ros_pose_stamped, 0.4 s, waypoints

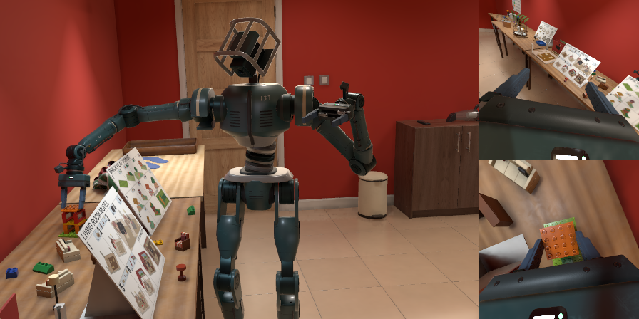R 406 -661 112, 35 1 -94, -1 -100 -1, 63. L 417 281 433, 80 -56 -22, -57 -82 3, 110. Base. Camera 2032 313 672, -96 -18 -22, -18 98 -4
right_pose: {position: {x: 0.4062, y: -0.6608, z: 0.1123}, orientation: {x: -0.984, y: 0.007, z: -0.180, w: 0.005}}
right_gripper: {position: 0.0625}
left_pose: {position: {x: 0.4170, y: 0.2814, z: 0.4331}, orientation: {x: 0.749, y: -0.225, z: 0.591, w: 0.197}}
left_gripper: {position: 0.1100}
base: {forward: 0.0000, left: 0.0000, turn_left: 0.000}

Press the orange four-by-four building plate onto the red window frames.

right_pose: {position: {x: 0.4056, y: -0.6605, z: 0.0970}, orientation: {x: -0.984, y: 0.007, z: -0.177, w: 0.006}}
right_gripper: {position: 0.0526}
left_pose: {position: {x: 0.4171, y: 0.2813, z: 0.4330}, orientation: {x: 0.749, y: -0.225, z: 0.591, w: 0.197}}
